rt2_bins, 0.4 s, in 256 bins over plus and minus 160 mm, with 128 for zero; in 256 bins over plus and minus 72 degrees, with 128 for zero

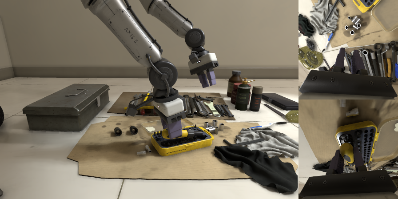R 143 -26 73, 14 16 -98, -76 65 0, 27. L 180 229 164, 40 -13 -91, -90 14 -42, 20. Base. Camera 331 -480 322, -48 82 -31, 86 50 -1

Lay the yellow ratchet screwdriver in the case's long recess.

0 128 127 114 129 127 129 255 128 128 128 128 128 128 202 128 128 128
